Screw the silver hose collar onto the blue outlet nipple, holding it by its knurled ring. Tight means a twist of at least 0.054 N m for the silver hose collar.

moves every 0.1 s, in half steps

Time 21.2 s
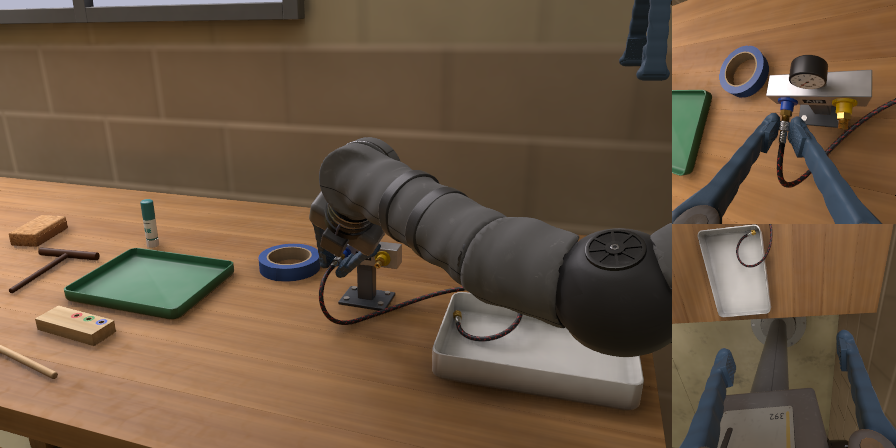C521 R594532459500600500524500597124e617491535 L491603470480571567581551471012e551561357

L492496502541502607500e569634408
L494494504541504609500e594656445
L496492504539506607500e621672486
L498496502527504581500e602634507
L498498500516500549500e564578512
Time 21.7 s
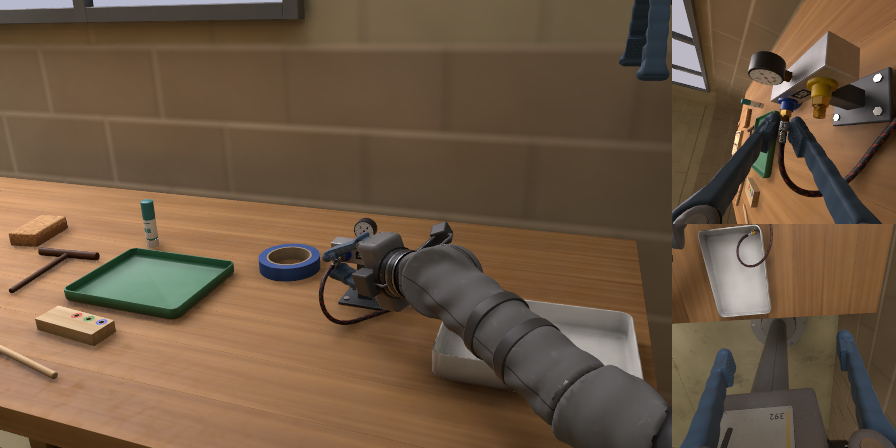C521 R593532459500600500524500597124e617491535 L491601471446522581526596491012e569591347

Le528530507
L500500500500500508500
L500500500
hold
L500500500500500502510
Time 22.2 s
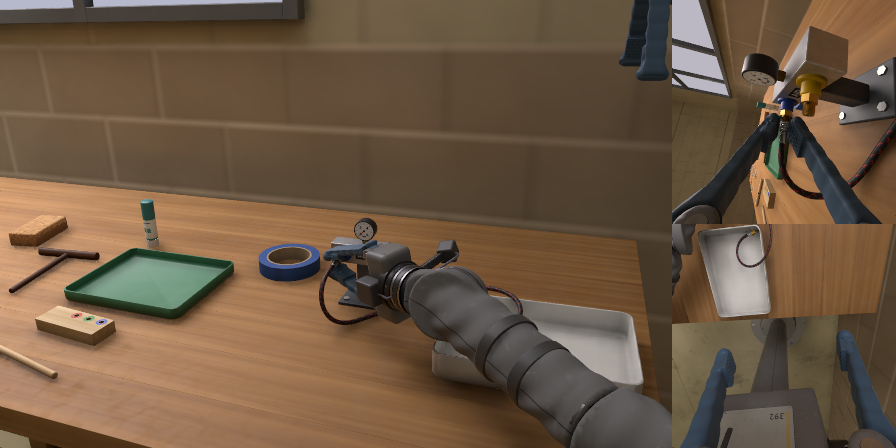C521 R593532459500600500524500597124e617491535 L491601471444515581517598494012e572595347

hold
hold
hold
hold
hold
